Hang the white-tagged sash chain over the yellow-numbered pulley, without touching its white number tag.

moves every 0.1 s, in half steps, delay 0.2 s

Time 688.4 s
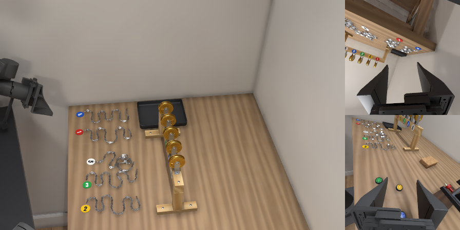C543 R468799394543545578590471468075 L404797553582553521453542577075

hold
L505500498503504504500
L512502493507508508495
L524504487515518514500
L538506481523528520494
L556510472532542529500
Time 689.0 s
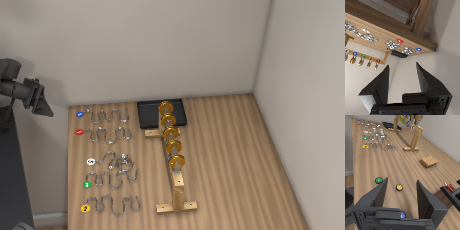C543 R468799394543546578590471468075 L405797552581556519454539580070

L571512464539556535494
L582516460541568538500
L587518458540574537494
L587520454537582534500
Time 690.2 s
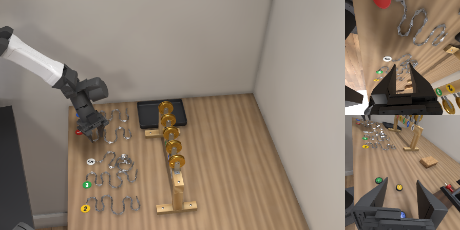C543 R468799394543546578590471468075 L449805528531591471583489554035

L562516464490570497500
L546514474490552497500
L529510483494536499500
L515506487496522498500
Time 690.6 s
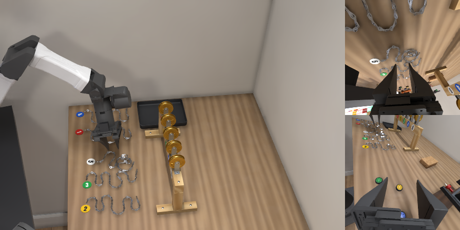C543 R468799394543546578590471468075 L463807521512589456599489505031

hold
hold
L502504496499500502494
L500510496
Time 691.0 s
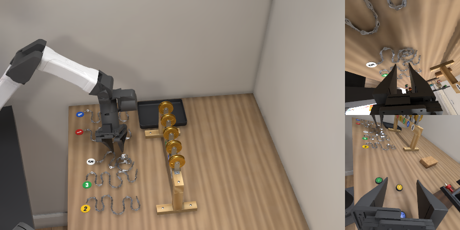C543 R468799394543546578590471468075 L465808520507588453599488492031

L497520496498500504488
L496530496499500506500
L493542492498500508500
L496542496499500506500
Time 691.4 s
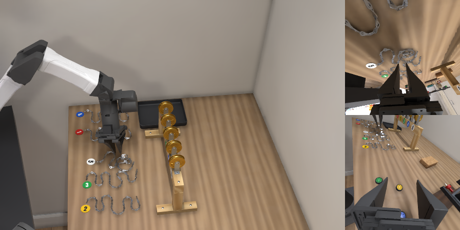C543 R468799394543546578590471468075 L465810519506588453599489492017

L498534499
L499526497
L498520495500502500497
L496520500
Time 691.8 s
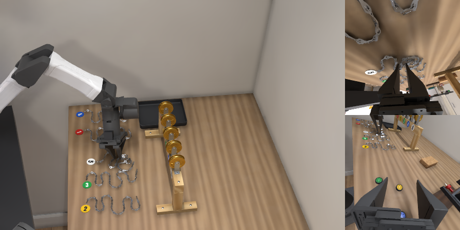C543 R468799394543546578590471468075 L465816519504588452599492493017

hold
L493512496500500504500
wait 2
L496512500501500503503
hold
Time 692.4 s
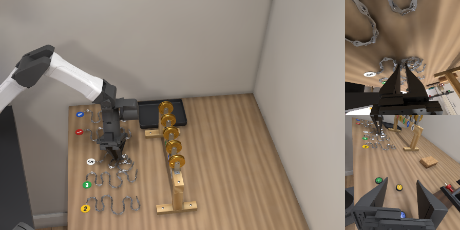C543 R468799394543546578590471468075 L465817519504588452599491492014

hold
L493514501500500504491
L493514501500500504491
L495512497501500503492
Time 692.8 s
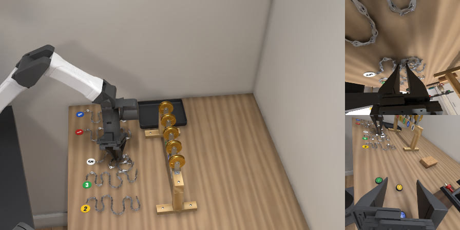C543 R468799394543546578590471468075 L465817519505588452599491492017

hold
hold
hold
L493508501
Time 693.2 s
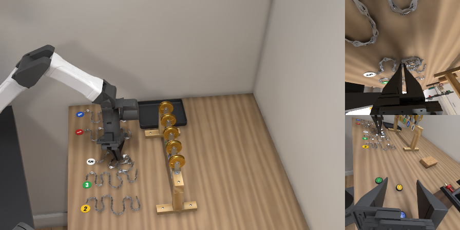C543 R468799394543546578590471468075 L465817519504588452599491492006

L493502501
L494492499501498503500
L494480499503494504500
L498464499504488502500
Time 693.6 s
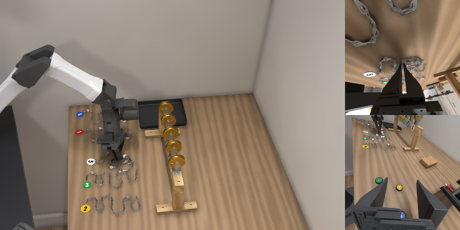C543 R468799394543546578590471468075 L465817519504588452599491493006

L504448502505482498500
L511432501508474497500
L511424501508470497500
L509416500508462497500
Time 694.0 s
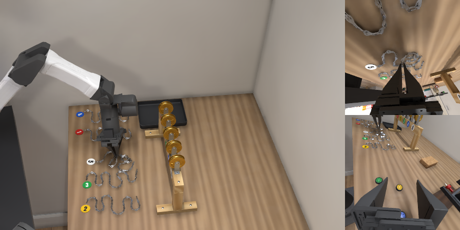C543 R468799394543546578590471468075 L464811519507589455600493502006

L506412501509456495500
L507408499508450493500
L510406498506446492500
L511404501504444488500
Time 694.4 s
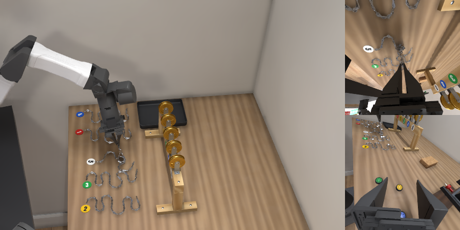C543 R468799394543546578590471468075 L466796520520591464596490528006

L511402501503442486500
L509402500499442484500
L512400499495442482500
L511398501493444479500
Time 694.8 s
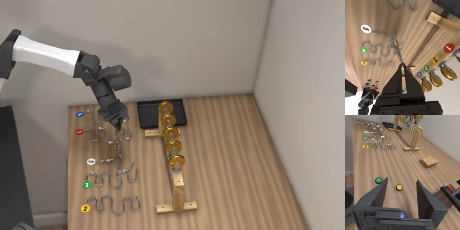C543 R468799394543546578590471468075 L468779520537590478577483561006

L511396501491444478500
L515400501489444477500
L521408502486446473500
L525418503485448472500
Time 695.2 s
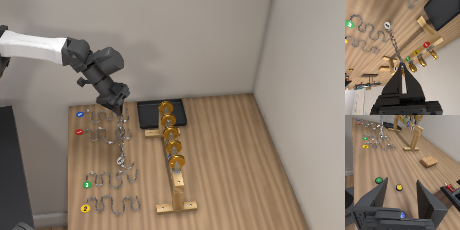C543 R468799394543546578590471468075 L470761520554584492546479586006

L530426506482450473500
L535434506482456473500
L537446507484462474500
L538464505484466479500
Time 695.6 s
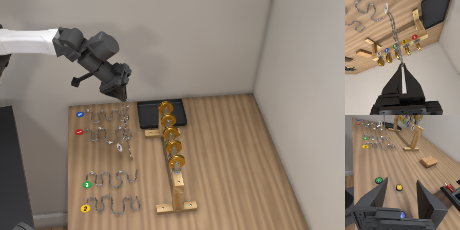C543 R468799394543546578590471468075 L475747521568573505510484598006

L538474503485472481500
L538484501488478483500
L535488502491482487500
L530490506492486489500
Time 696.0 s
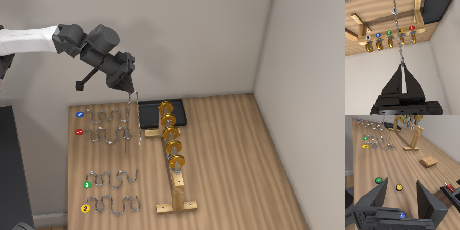C543 R468799394543546578590471468075 L481741522575565513487495599006

L522492500495492491500
L513494500
L509494504498496495500
hold
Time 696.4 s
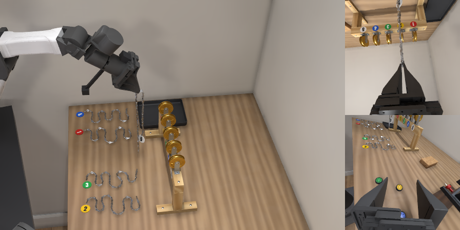C543 R468799394543546578590471468075 L486740522576562517479499598006

hold
hold
hold
hold
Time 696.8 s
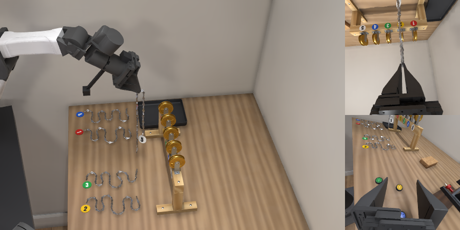C543 R468799394543546578590471468075 L486740523577562517479500598006

hold
L507488504501498494500
L511480505502498492500
L514464507503498486500
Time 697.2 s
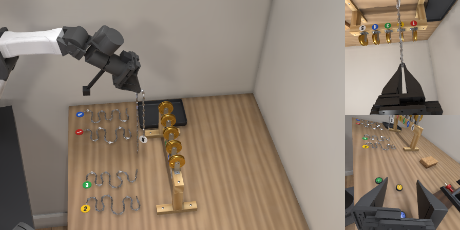C543 R468799394543546578590471468075 L486740522577562517479500598006

L518448504503500479500
L524430510505500471500
L526414506506500465500
L527400509507500459500
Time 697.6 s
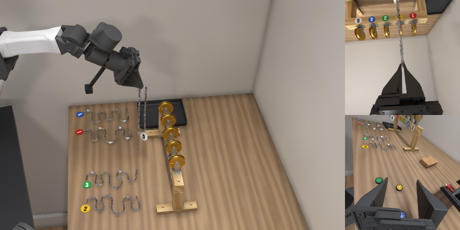C543 R468799394543546578590471468075 L489735523581555518478499598006

L529394510508500457500
L533400510508500457500
L538412510509498460500
L542430505507500463500
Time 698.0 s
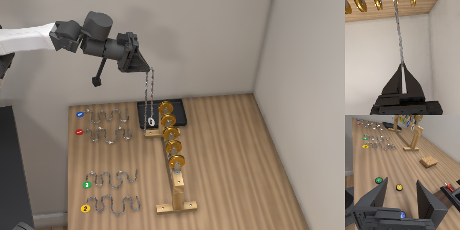C543 R468799394543546578590471468075 L494719525592533520479500598006

L548444510506500465500
L555466507506500470500
L557488510506498474500
L555514511504498482500
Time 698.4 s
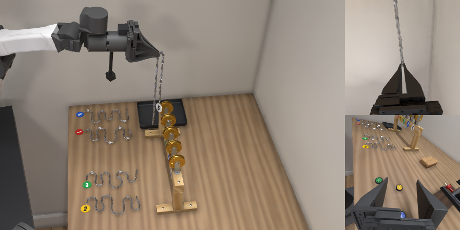C543 R468799394543546578590471468075 L503707526597510521479500598006

L549532513503500490500
L541548511501500498500
L534562508498500504500
L524578505496500512500
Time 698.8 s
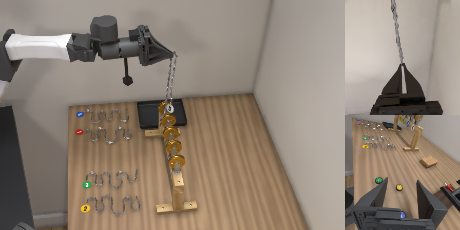C543 R468799394543546578590471468075 L513711528598501522478500598006

L518590504496500518500
L516594503494500522500
L516596503495500524500
L513598504494500526500
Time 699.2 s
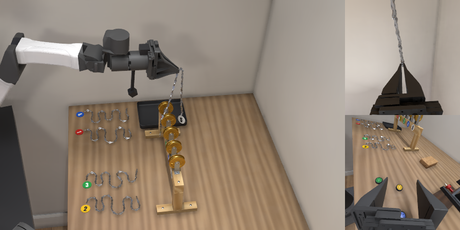C543 R468799394543546578590471468075 L517727529597511522478500598006

L513596504495500524500
L512590504494500522500
L511586501494500522500
L511576501494500517500
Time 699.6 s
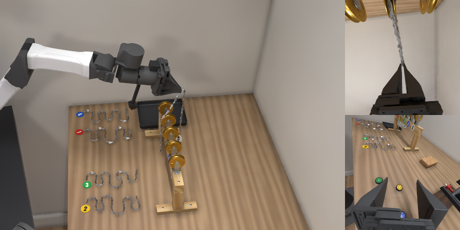C543 R468799394543546578590471468075 L519747529593529521478499598006

L513566502496500513500
L512554504496498512500
L512542504497498510500
L510528503
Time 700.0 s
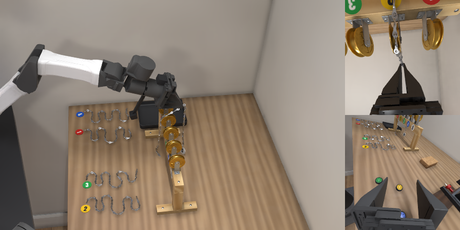C543 R468799394543546578590471468075 L520761529589541520479499598006

L507518504497500501500
L505518503
L504516504
L504512504
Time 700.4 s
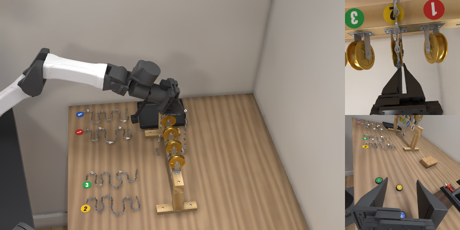C543 R468799394543546578590471468075 L522768529587546519479500598006

hold
hold
hold
hold
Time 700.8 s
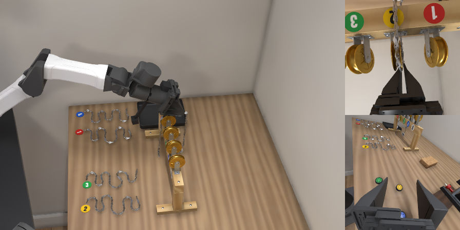C543 R468799394543546578590471468075 L522769530587546519478500598006

hold
hold
hold
hold
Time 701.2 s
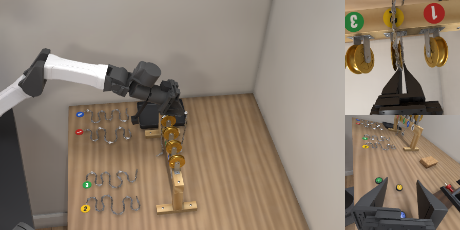C543 R468799394543546578590471468075 L522769530587546519478500598006

hold
hold
hold
hold
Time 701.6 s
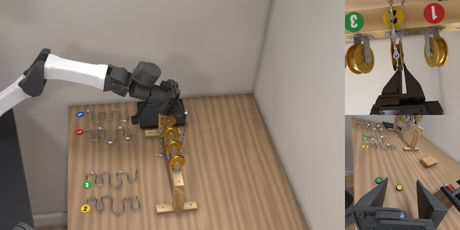C543 R468799394543546578590471468075 L522769530587546519478500598006

hold
hold
hold
hold
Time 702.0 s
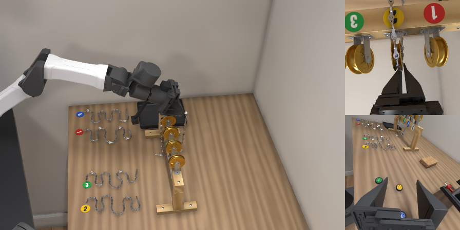C543 R468799394543546578590471468075 L522769530587546519478500598006

hold
hold
hold
hold
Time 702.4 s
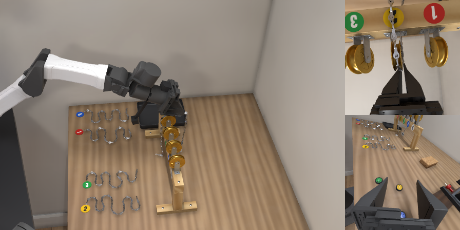C543 R468799394543546578590471468075 L522769530587546519478500598006

hold
hold
hold
hold
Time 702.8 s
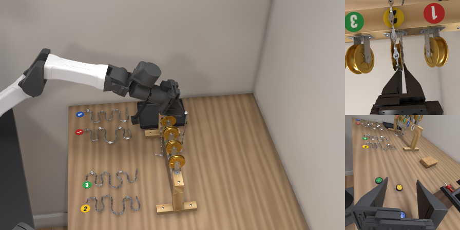C543 R468799394543546578590471468075 L522769530587546519478500598006

hold
hold
hold
hold
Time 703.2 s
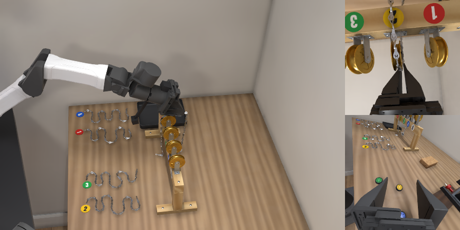C543 R468799394543546578590471468075 L522769530587546519478500598006

hold
hold
hold
hold
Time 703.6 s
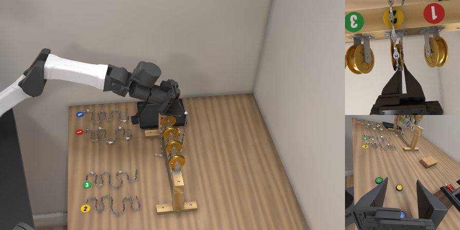C543 R468799394543546578590471468075 L522769530587546519478500598006

hold
hold
hold
hold
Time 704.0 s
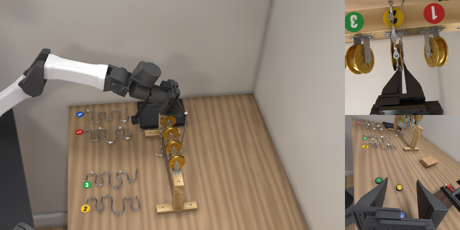C543 R468799394543546578590471468075 L522769530587546519478500598006

hold
hold
hold
hold
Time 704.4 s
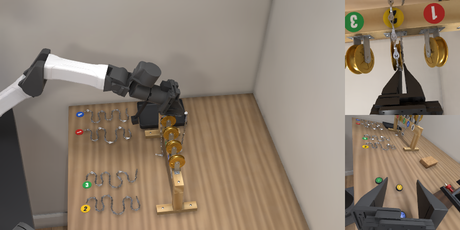C543 R468799394543546578590471468075 L522769530587546519478500598006

hold
hold
hold
hold
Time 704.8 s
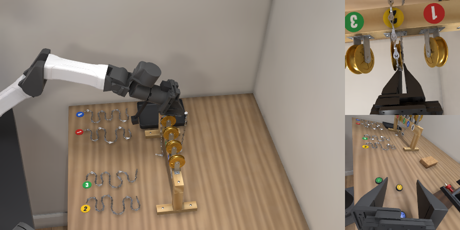C543 R468799394543546578590471468075 L522769530587546519478500598006

hold
hold
hold
hold
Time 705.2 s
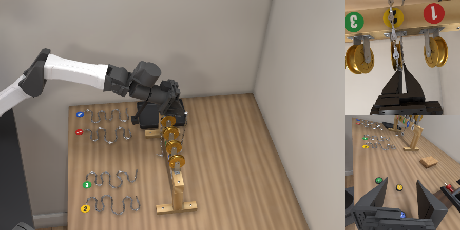C543 R468799394543546578590471468075 L522769530587546519478500598006

hold
hold
hold
hold
hold
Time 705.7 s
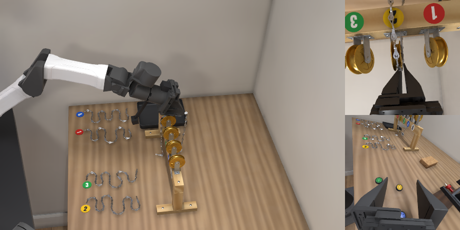C543 R468799394543546578590471468075 L522769530587546519478500598006

hold
hold
L503506499
L504504496
L504506497
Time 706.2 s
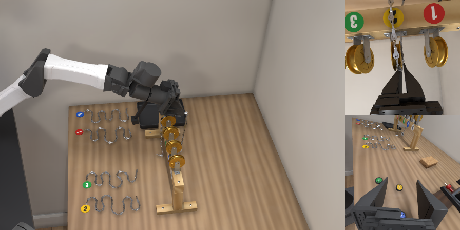C543 R468799394543546578590471468075 L522769530587546519478500598006

L504504496
hold
hold
hold
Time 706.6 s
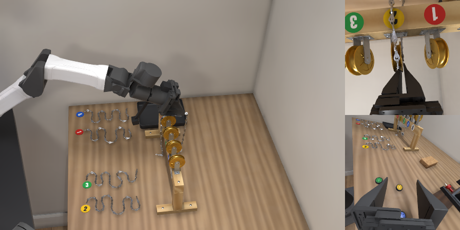C543 R468799394543546578590471468075 L522769529587546519478500598006

hold
L502500496
hold
hold
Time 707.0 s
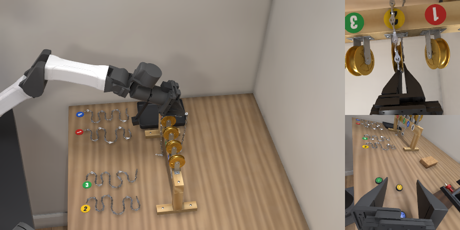C543 R468799394543546578590471468075 L522769529587546519478500598006

hold
hold
hold
hold
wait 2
